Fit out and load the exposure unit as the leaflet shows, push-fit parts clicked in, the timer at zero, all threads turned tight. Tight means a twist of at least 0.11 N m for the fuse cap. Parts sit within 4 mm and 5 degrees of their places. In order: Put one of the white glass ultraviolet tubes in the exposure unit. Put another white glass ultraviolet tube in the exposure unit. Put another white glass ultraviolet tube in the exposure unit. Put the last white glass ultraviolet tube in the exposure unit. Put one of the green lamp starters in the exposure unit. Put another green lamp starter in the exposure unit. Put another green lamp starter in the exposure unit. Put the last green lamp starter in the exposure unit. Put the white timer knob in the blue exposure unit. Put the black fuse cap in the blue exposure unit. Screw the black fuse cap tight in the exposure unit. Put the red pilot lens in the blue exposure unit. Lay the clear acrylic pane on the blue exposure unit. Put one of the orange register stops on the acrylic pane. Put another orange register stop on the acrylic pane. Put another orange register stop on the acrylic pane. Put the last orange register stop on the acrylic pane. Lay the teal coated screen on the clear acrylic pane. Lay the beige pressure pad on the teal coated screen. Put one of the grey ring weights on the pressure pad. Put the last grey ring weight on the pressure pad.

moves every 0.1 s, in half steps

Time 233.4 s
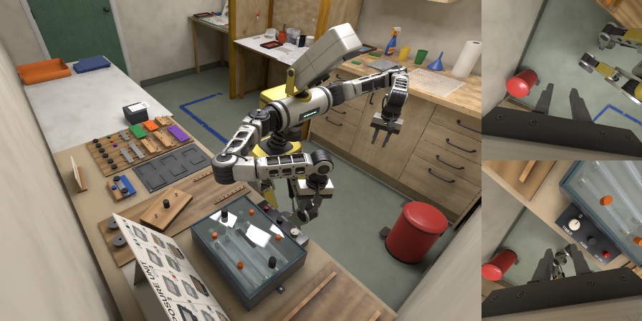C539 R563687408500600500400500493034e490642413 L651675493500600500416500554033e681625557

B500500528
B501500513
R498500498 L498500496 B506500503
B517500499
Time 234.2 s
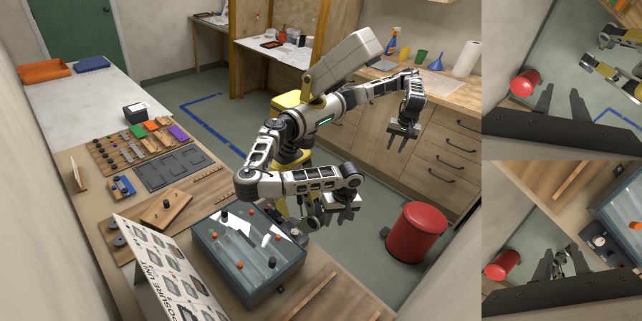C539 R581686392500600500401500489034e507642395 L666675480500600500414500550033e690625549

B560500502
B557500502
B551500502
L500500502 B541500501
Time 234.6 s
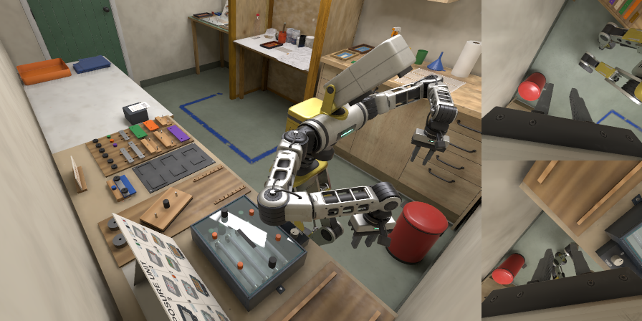C539 R597687372500600500401500489034e524642375 L681675461500600500413500550033e706625530

B529500501
B515500501
hold
hold
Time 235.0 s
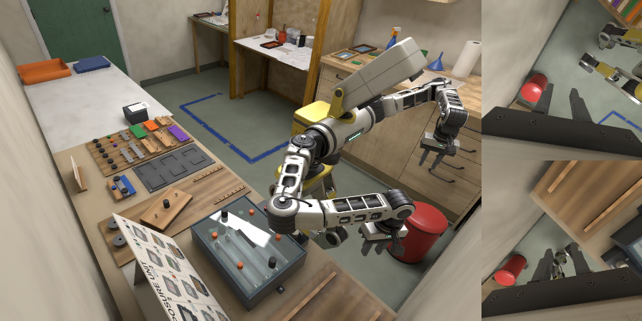C539 R600686368500600500401500488034e529642368 L685675457500600500413500550033e711625524

hold
hold
hold
hold
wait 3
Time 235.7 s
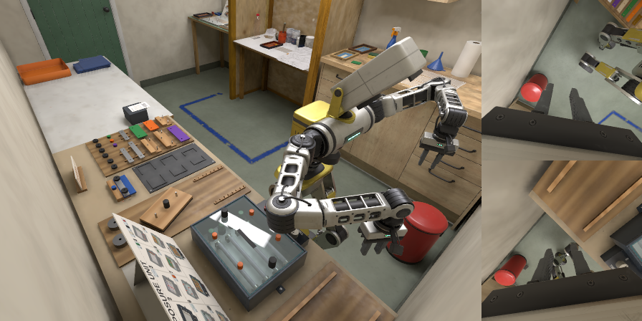C539 R600686368500600500401500488034e529642369 L685675457500600500413500550033e711625524

hold
hold
hold
R498500502
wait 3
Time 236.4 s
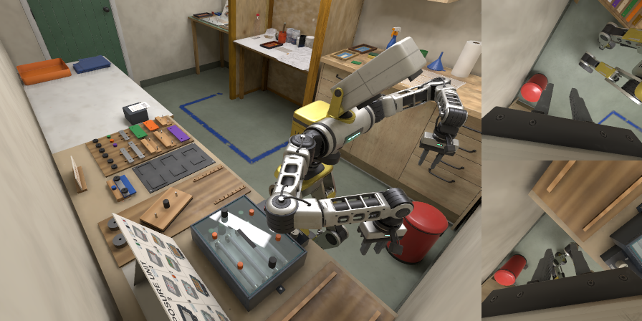C539 R600686368500600500401500488034e529642369 L685675457500600500413500550033e711625524

R491498489500498500500
R475498476500496500500
R455502457500490500500
R435504442500484500500
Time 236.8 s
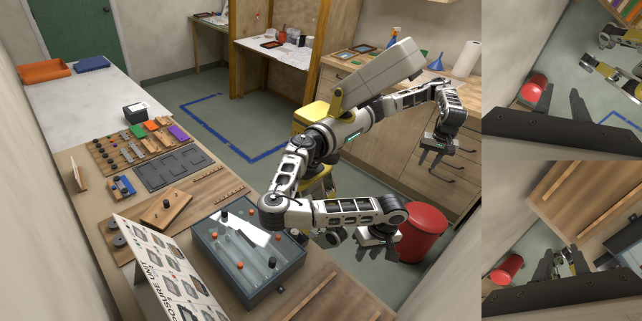C539 R593686361500600500402500483034e524642371 L685675457500600500413500550033e711625524

R426506431500482500500
R424508429500482500500
R424508429500482500500
R422506429500480500500
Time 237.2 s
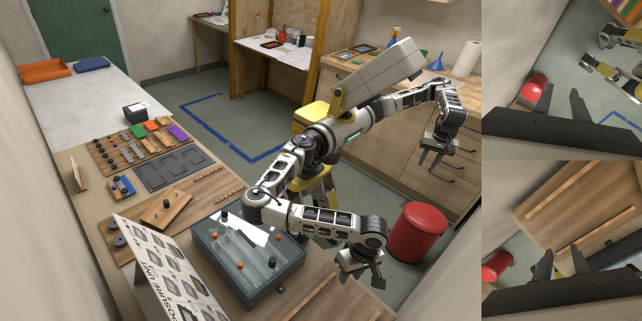C539 R576688346500600500405500469034e513643377 L685675457500600500413500550033e711625524

R422506429500480500500
R422508429498482500500
R424508427498482500500
R424508427498480502500
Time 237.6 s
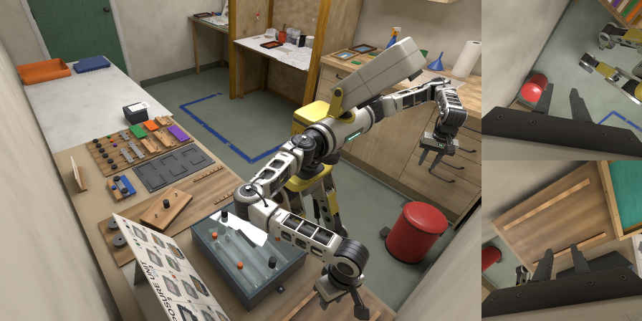C539 R559690330501600500410501456034e508644380 L685675457500600500413500550033e711625524

R424510429500480502500
R424510431500482500500
R426512431498482500500
R432514434498482500500e517496485
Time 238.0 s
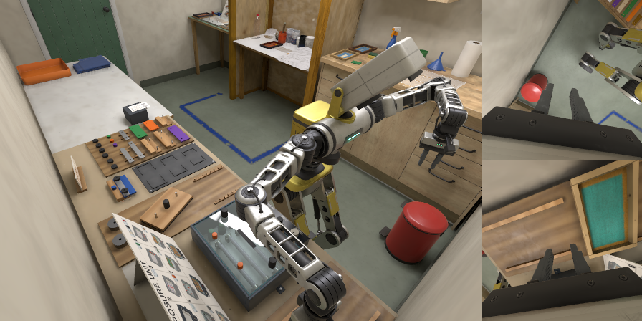C539 R544692317501600500416501445034e509644379 L685675457500600500413500550033e711625524

R440520440500484502500
R447524447498488502500
R466530462498492500500
R485530479
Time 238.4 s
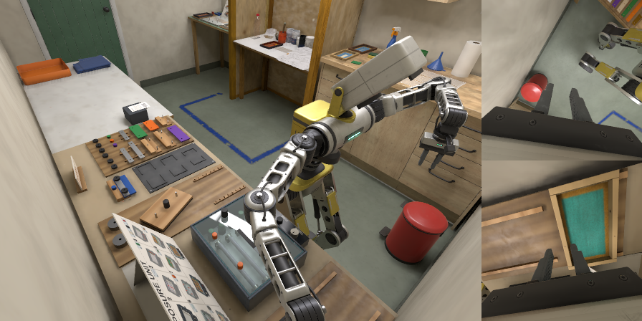C539 R532697306501600500422501438034e515645375 L685675457500600500413500550033e711625524

R497520492
hold
hold
hold
hold
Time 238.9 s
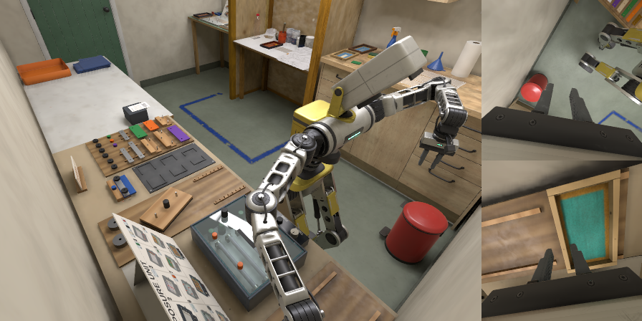C539 R532699305500600500422500438034e515645375 L685675457500600500413500550033e711625524

R502518500
R502536500
R502552498
R502558498
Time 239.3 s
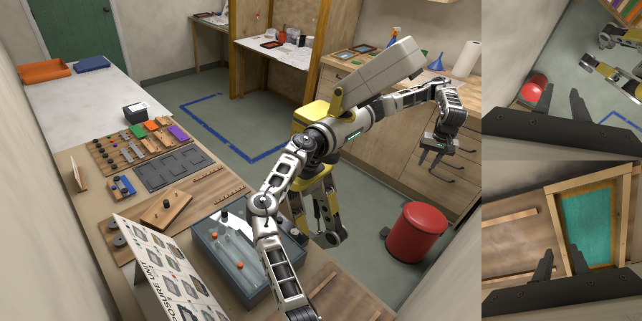C539 R532706304500600500422500438034e516647375 L685675457500600500413500550033e711625524

R502558500
R500550500500502500483
R500530500
R500510500
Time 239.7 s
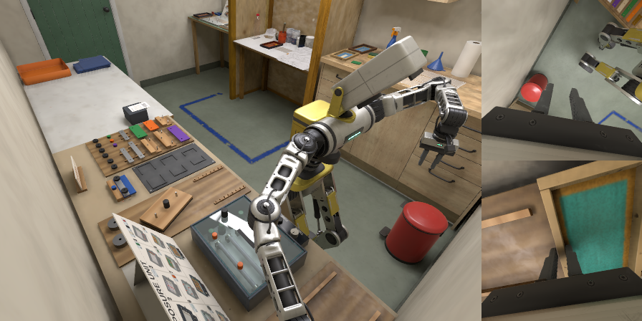C539 R532717304500600500421500438017e518651374 L685675457500600500413500550033e711625524

R500502500
hold
R500500500500500500496
hold
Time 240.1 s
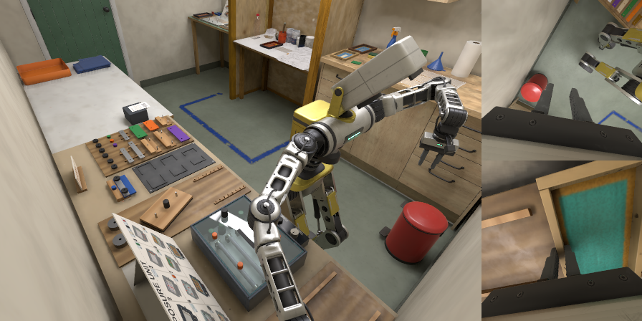C539 R532717304500600500421500438013e518651374 L685675457500600500413500550033e711625524

R500500500500500500493
R500500500500500500493
R500500500500500500494
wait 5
R500482500
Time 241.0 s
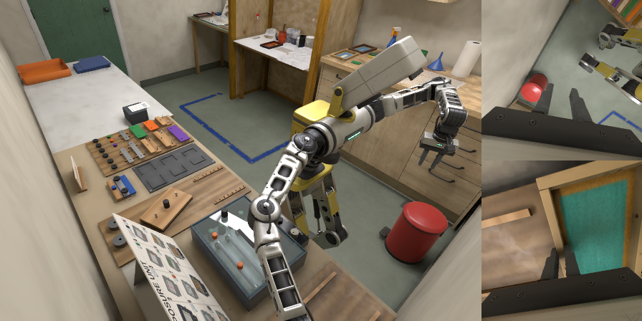C539 R532717304500600500421500438013e518651374 L685675457500600500413500550033e711625524

R500462498
R498444498
R500432498
R502426500
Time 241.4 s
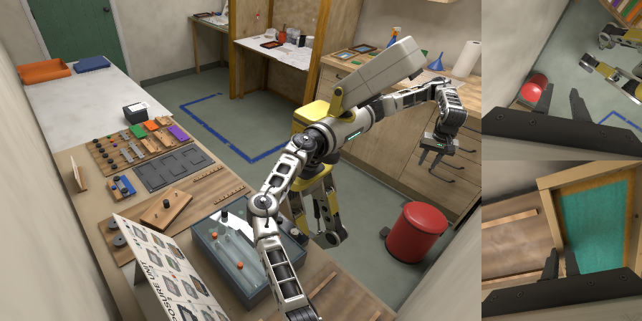C539 R532706304500600500421500438013e516647374 L685675457500600500413500550033e711625524

R508428504
R517434515
R528440526
R540444537
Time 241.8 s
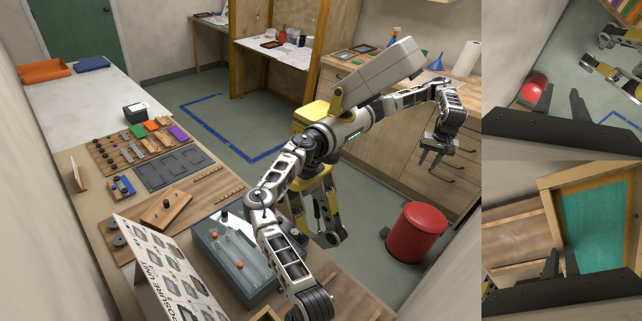C539 R537690308500600500421500438013e514644376 L685675457500600500413500550033e711625524

R549448543
R559450554
R570452562
R576456567
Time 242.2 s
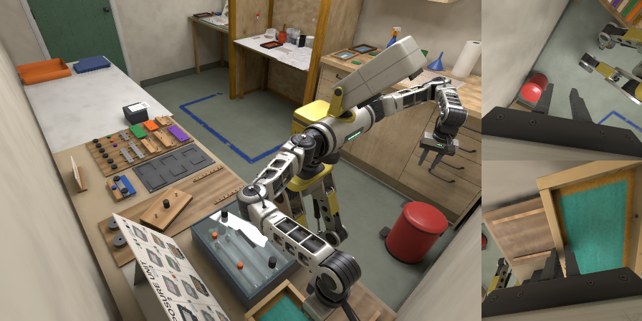C539 R549680319500600500421500438013e511642378 L685675457500600500413500550033e711625524

R578458569e504488500
R580462573e510484495
R578466575
R573468579
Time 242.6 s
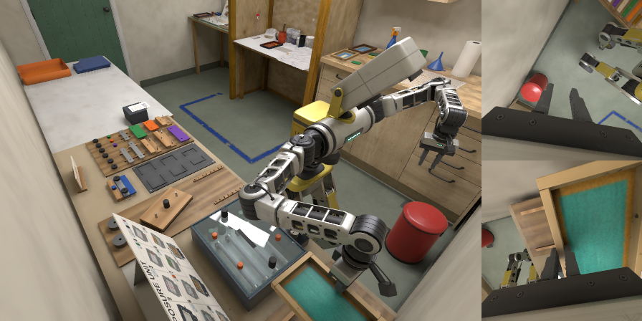C539 R567671337500600500421500439013e512640377 L685675457500600500413500550033e711625524

R561474586502498500500
R531488590
R493506588
R450528567
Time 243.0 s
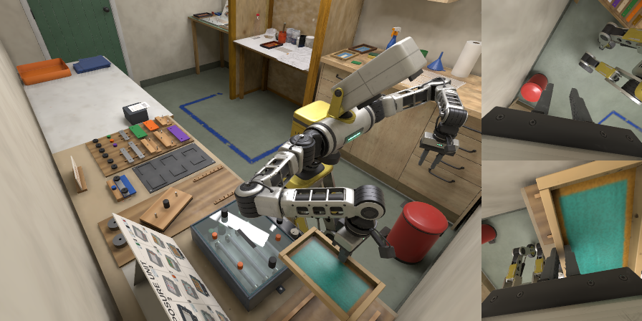C539 R571670355500600499422500438013e509640379 L685675457500600500413500550033e711625524

R421544543
R412550529
R421550521
R449546513
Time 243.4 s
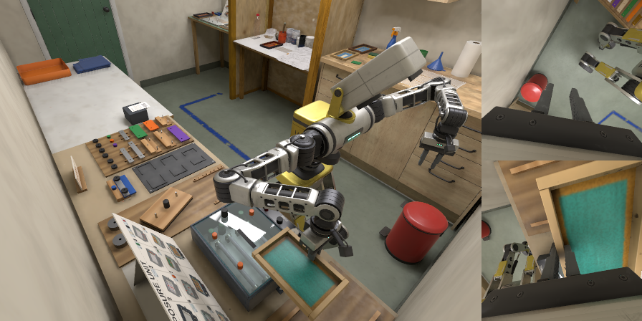C539 R555680361501600500422501438013e493643395 L684675457500600500413500550033e711625524

R478538507
R494520502
hold
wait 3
R500500500
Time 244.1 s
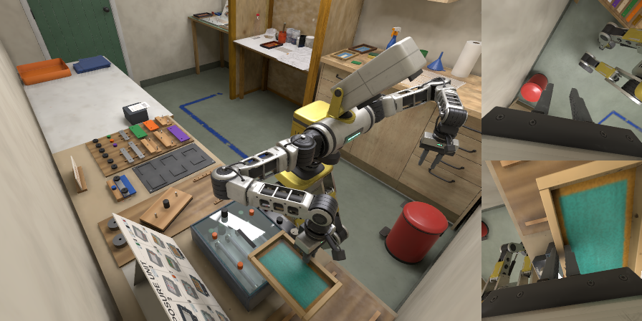C539 R552685362500600501422501438013e491643398 L685675457500600500413500550033e711625524

R500500500498500502500
hold
hold
B496500500
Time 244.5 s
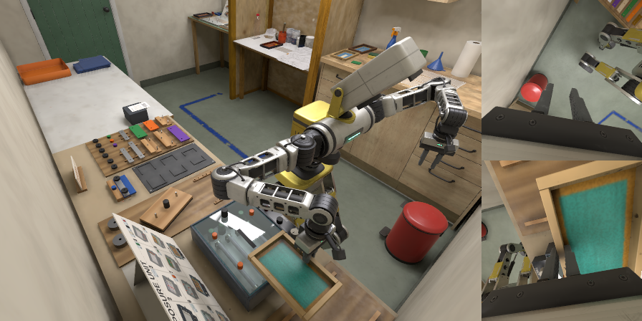C539 R552685362500600500422500438013e491643398 L685675457500600500413500550033e711625524

B486500500
B473500500
B460500500
B449500500
